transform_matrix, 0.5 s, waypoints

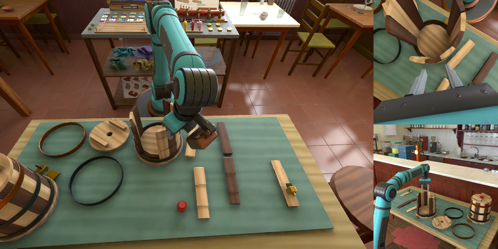R 671 350 205, -13 -27 -95, -91 42 0, 46. Base. Camera 1002 485 661, -62 -18 -76, -32 95 3
matrix: -0.401 -0.907 -0.127 0.671 -0.865 0.421 -0.272 0.350 0.300 0.001 -0.954 0.205; gripper: 0.046
base: 0.000 0.000 0.000

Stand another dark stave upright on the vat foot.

matrix: -0.746 -0.644 -0.169 0.725 -0.624 0.765 -0.162 0.502 0.234 -0.015 -0.972 0.165
